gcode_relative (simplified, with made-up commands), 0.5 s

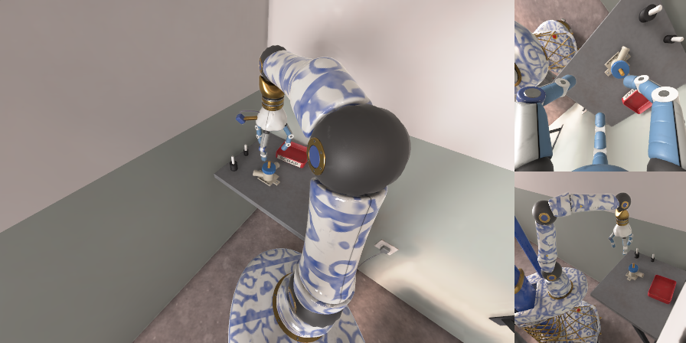R 467 -5 1035, 0 0 -100, 81 -59 0, 79, tips 0 -49 147, 41 24 147, -41 23 147. Base. Head -12 48. Camera 17 135 1437, 65 -14 -74, -21 -98 0

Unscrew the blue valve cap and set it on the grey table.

G91 G1 X31.8 Y-10.3 Z-42.2 A0.2 B-0.4 C-54.5 S75.5
M100 (thumb) 0.0 3.8 -0.6
M100 (index) 1.6 1.0 0.3
M100 (middle) -1.7 0.9 0.3
